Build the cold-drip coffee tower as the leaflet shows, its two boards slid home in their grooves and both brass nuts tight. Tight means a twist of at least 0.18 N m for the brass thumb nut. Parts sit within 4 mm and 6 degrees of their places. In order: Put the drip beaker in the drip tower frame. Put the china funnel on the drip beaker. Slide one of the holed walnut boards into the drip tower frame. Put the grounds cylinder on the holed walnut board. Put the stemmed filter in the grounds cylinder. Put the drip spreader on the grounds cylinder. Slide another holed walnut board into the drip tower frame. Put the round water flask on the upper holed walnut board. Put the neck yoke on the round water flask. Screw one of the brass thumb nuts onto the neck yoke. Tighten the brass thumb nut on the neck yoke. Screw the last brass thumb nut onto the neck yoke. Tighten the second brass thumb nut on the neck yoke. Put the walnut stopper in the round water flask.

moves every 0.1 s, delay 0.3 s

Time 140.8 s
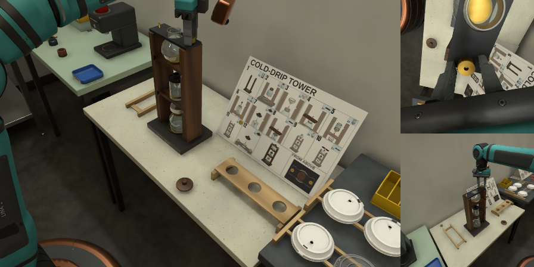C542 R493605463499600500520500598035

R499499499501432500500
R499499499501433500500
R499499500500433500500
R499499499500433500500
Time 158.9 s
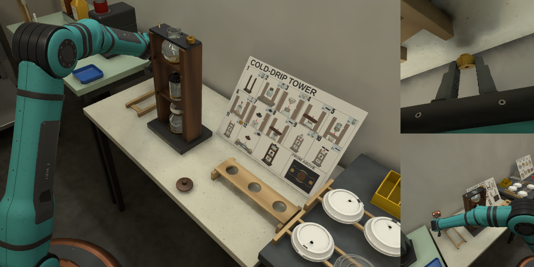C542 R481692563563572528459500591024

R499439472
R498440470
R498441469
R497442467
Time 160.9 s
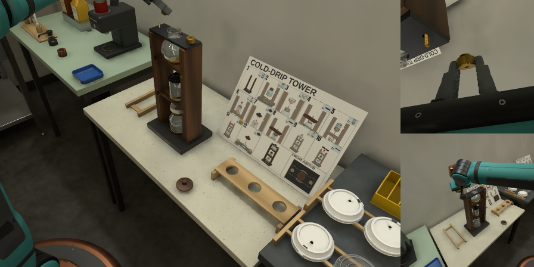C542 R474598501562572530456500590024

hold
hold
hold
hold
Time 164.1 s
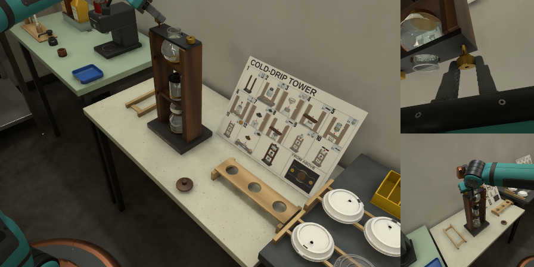C542 R470601491561572533453500588024

hold
hold
hold
R500499499500500499512
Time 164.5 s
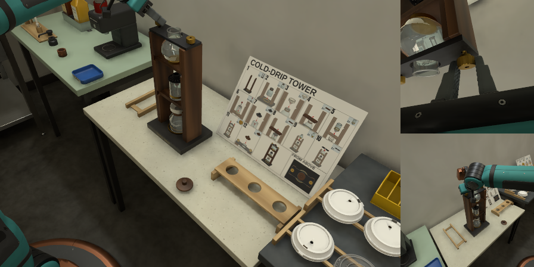C542 R470603491561572532453500588024

hold
R499499499500500500500
hold
hold
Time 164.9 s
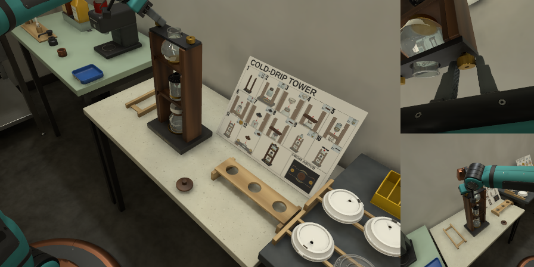C542 R470603491561572532453500588036

hold
R500499499498500505500
R499500499495500510500
R499501499492500515500
R498502499490500518500
R498502498489500520500
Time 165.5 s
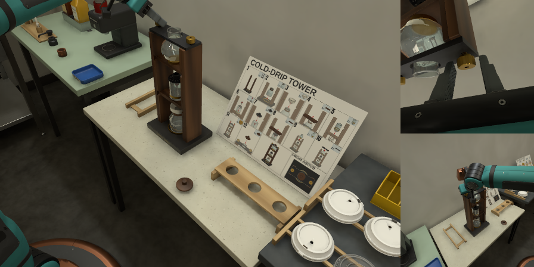C542 R470603491560573532453500588036

R498501498489500521500
R497501498489500522500
R497500498489500522500
R497500497489500521500
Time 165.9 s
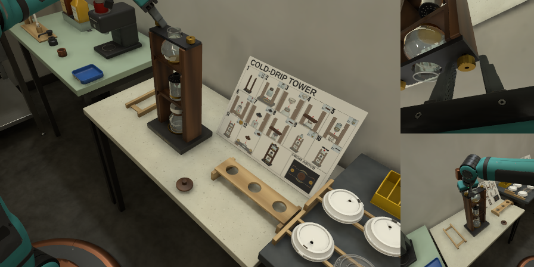C542 R470604490544587523453500588036

R497499497489501520500
R497499498491501518500
R498499498492500515500
R499499498495500509500
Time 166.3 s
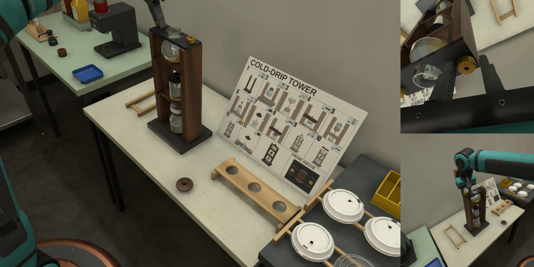C542 R469605490520597510453500588036

hold
hold
hold
hold
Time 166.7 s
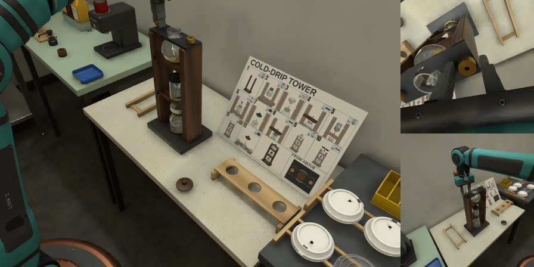C542 R468605490502600500453500588036

R499499500500479501497
R499499499500457501500
R499499499500442500500
R500499499500438500500
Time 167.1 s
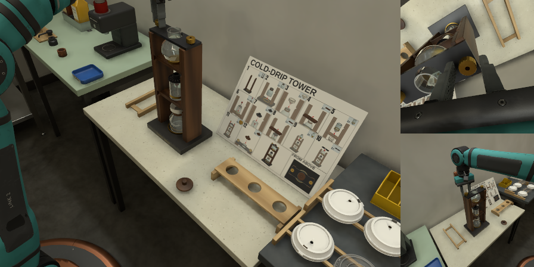C542 R468605489501600500453501589036

R499498499500438500500
R500499499500438500500
R500499499500438500500
R500499499500438500500
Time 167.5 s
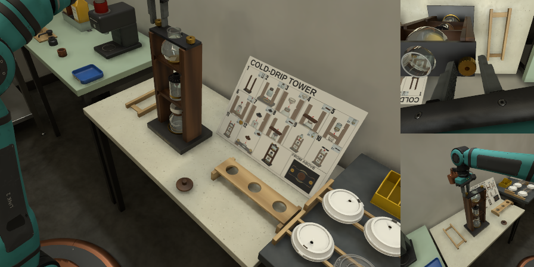C542 R468605490501600500412501547033

R499498499500437501500
R499498499499437501500
R499499499499438500500
R500499499500438500500
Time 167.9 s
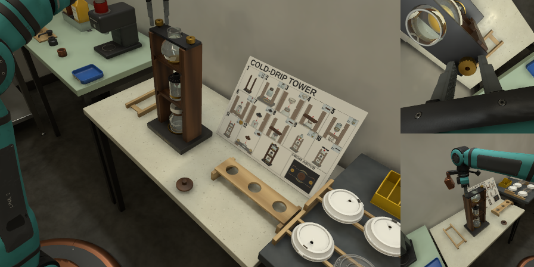C542 R468605490501600500404501473033

R500499499500438500500
R500498499500438501500
R499499499499438500500
R499499499499438500500
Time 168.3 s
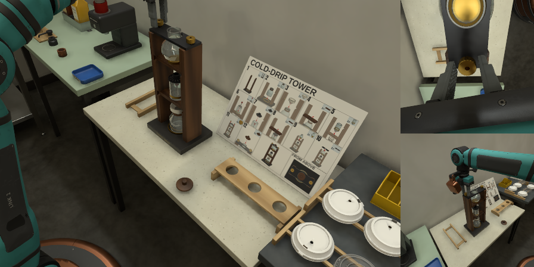C542 R468605490501600500450500414033

R499499499500437500500
R499499499500441500500
R500499499500459500500
hold
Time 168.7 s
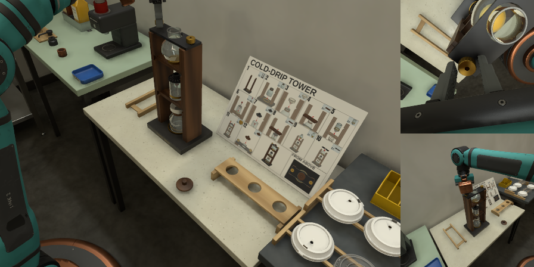C542 R468605489501600500524500403033

R500499500500494500500
hold
R499499499
R499498499500504500487
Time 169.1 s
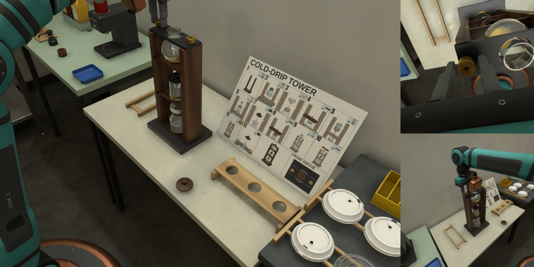C542 R468605489500600500571500430033

R499498499500523500500
R499498499500545500500
R499499499500561500500
R499499499500567500500
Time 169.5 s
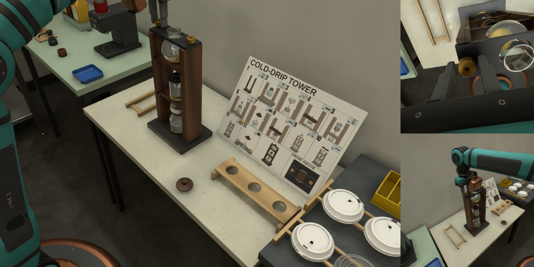C542 R468605490500600500571500430033

R499499499500568500493
R499499499500567500504
R499499499500567500500
R499499499500567499500
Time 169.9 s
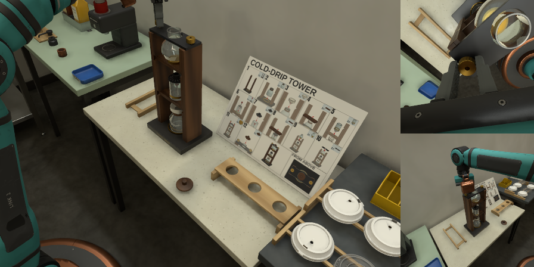C542 R468605490500600500515500401025

R499499499500568499500
R499499499500567499500
R499499499501567500500
R499499499501567499500
